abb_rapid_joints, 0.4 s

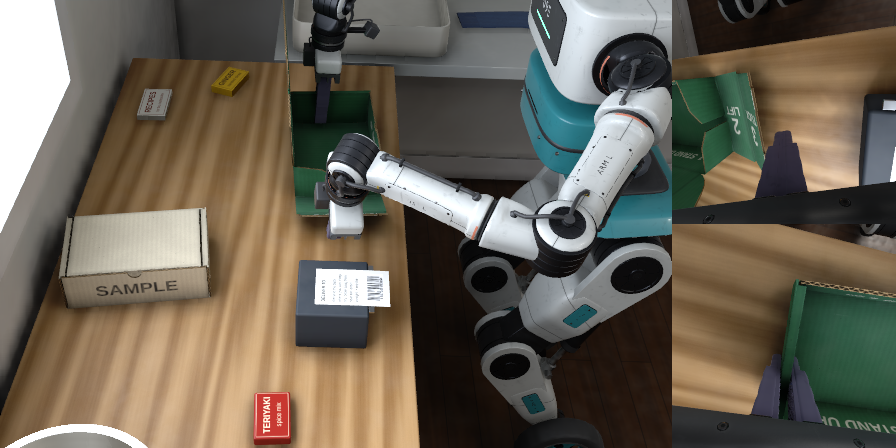R joints 95 28 -106 86 -88 76 -124, 527 -141 21, 7 -2 -100, -3 100 -2, 9. L joints 63 56 -58 89 96 -83 31, 512 257 57, 7 -43 -90, -3 90 -43, 0. Torso joints 301. Base. Camera 577 1334 1024, -5 -75 -66, -100 3 3
T_ROB_R: MoveAbsJ [95.4,27.9,-106.2,85.8,-88.0,75.5,-124.4], vmax, fine, tool0;
T_ROB_R: g_MoveTo 9.2;
T_ROB_L: MoveAbsJ [63.2,55.8,-58.0,88.7,95.6,-83.3,30.6], vmax, fine, tool0;
T_ROB_L: g_MoveTo 0.0;
Set_torso [300.5];
Set_base [0.0,0.0,0.0];

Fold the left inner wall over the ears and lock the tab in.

T_ROB_R: MoveAbsJ [95.1,26.3,-107.0,84.4,-88.2,76.5,-124.3], vmax, fine, tool0;
T_ROB_R: g_MoveTo 0.1;
T_ROB_L: MoveAbsJ [61.5,54.8,-55.0,88.8,103.8,-78.8,30.6], vmax, fine, tool0;
T_ROB_L: g_MoveTo 40.0;
Set_base [-0.1,0.0,0.0];
